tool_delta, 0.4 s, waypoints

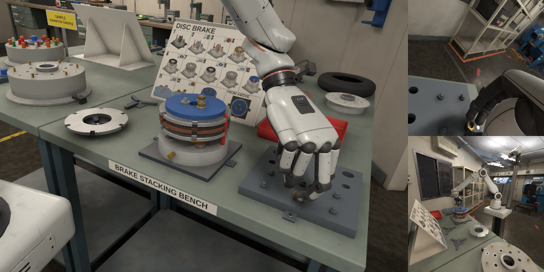R 212 333 457, 2 100 -6, 42 -6 -91, 19, tips 21 45 177, 33 84 178, 9 86 177, -14 61 79, -31 59 72. Base. Camera 1264, 3 46 89, 100 -7 0

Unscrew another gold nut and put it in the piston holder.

R488478412500499523499t500501500i500502500m500500500r500497507l501497509 B500500500
